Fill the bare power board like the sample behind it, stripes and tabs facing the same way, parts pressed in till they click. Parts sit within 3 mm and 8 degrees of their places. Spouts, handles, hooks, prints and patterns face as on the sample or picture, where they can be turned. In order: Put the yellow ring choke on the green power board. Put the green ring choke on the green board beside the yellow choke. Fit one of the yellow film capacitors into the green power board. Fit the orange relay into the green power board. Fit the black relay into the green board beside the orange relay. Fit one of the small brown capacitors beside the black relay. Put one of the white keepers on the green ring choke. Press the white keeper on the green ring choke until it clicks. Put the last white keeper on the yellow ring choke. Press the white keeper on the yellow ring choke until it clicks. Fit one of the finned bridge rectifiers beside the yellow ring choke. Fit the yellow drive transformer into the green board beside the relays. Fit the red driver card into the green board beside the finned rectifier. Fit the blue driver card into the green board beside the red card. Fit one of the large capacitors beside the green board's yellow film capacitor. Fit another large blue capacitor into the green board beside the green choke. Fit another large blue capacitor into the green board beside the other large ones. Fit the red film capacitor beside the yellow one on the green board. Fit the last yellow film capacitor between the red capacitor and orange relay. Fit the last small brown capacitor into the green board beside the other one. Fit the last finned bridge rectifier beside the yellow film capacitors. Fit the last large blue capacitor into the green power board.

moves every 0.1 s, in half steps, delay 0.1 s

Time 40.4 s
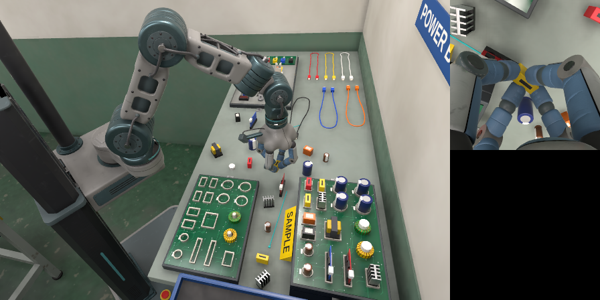C543 R517658404502600500550499586023t500479656i513500654m500521658r488500654e458550399

R370500493501476504500e403472473
R372500492503478503500
R381502494501480502500i459501461r541501461
R395506495500484503500e420490475
R412512494500488503500e440498477
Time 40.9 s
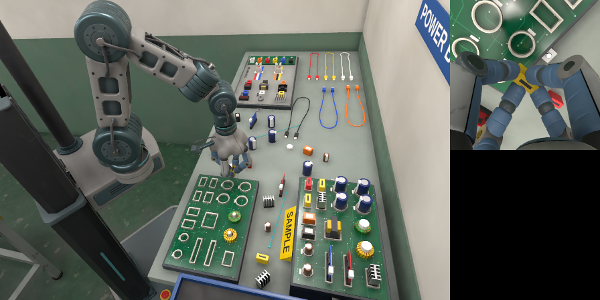C543 R483659402502600501531498595023t500479656i513500654m500521658r488500654e431543393

R439520495500492503500e467502485
R470526499e496506495
R489522499i459501462m500446444r540501462
R497510500
hold
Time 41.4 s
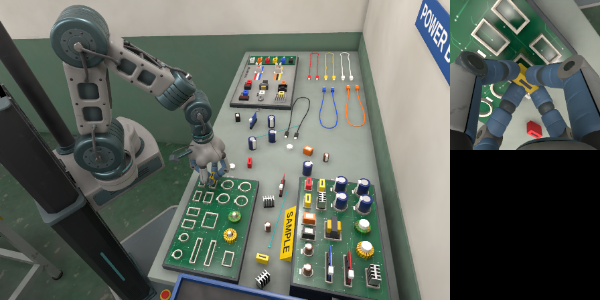C543 R469664401500600501525499597023t500479656i513500654m500521658r488500654e424543389

hold
R501504502503498500500
R501510502506498501500i459501463m500446443r540501463
R501512502
R500512500502500499500e500508497
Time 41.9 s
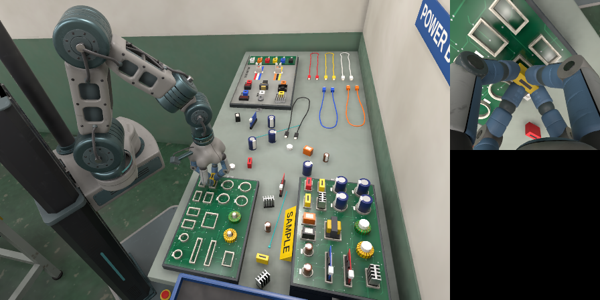C543 R469665402500600503524497597023t500479656i513500654m500521658r488500654e425543389

R500510500
R501512502
R501516502
R501518502i460501463m500446442r540501464
R501520502i457500457m500447449r542500457e513510503
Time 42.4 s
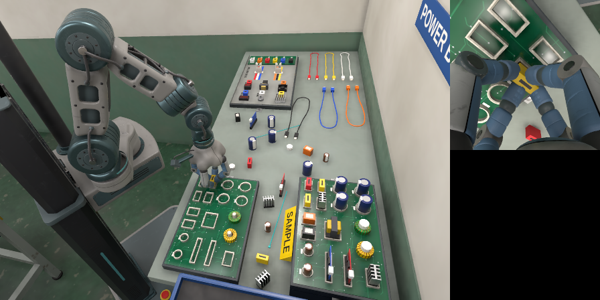C543 R469667402500600503524497597023t500479656i513500654m500521658r488500654e426545389

R501524502e515510503
R501524502e517510504
R501524502e519508505
R503526503e519508505
R503524503e519508508
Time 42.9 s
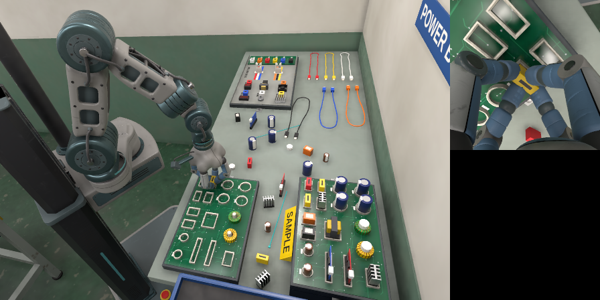C543 R469668402501600504524496597023t500479656i513500654m500521658r488500654e426545389

R503520503e515508509
R503514503
R503508503
R503504503
hold
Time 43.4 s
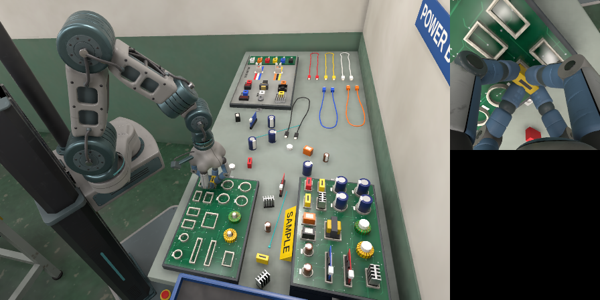C543 R469668402501600504524496597023t500479656i513500654m500521658r488500654e426546389

R503504503
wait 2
R501502502t500521489i475500482m500467480r525500482
Rt500499500i501500500m500499500r501500500
R501500502t500498500i502500500m500502500r498500500
R500496500t500496500i504500500m500504500r496500500
R500480500t500494500i509500501m500507499r489500501
R505460503t500493501i512500502m500507499r486500502
R538456515500504500500t500496501m500504499
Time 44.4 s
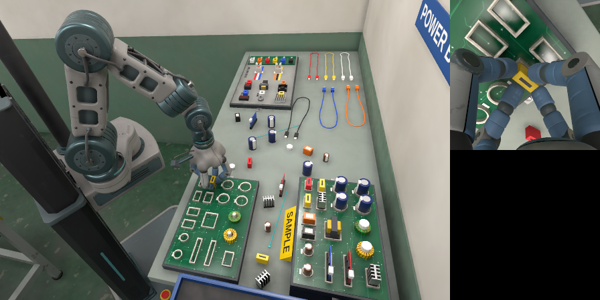C543 R469666402500600503524497597033t500474656i519500654m500526658r483500654e424545389

R577466530498510501500t500499501i506500502m500501500r494500502
R604484541498514501500r497500501
R616494547498516501500
R619500547499520498500
R622502547499522498500e592536536
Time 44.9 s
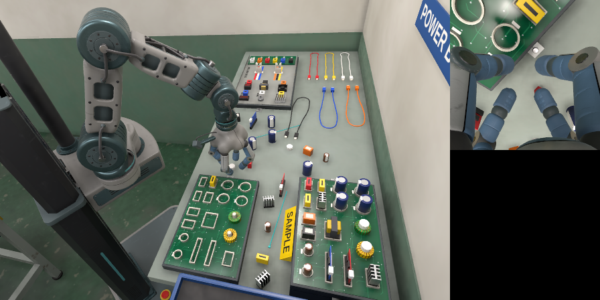C543 R489658409500600503533498594040t500470657i529500657m500530658r471500657e436547393

R621500546499522498500e593542538
R621500546499522498500e591544539
R620500549499522498500
R619502547499520498500
R614500544499518498500
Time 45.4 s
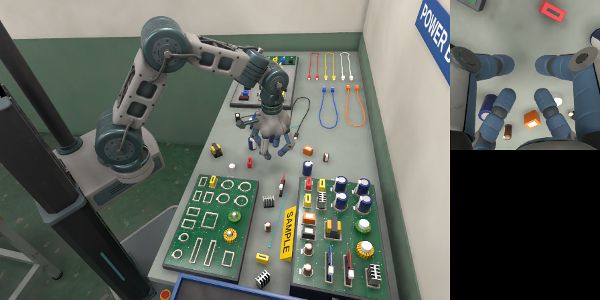C543 R522658422500600501552499586040t500470658i529500657m500530658r471500657e461558403

R607500542499516498500
R589500536499512498500
R573502528499510498500
R549506519
R530512511500504497500
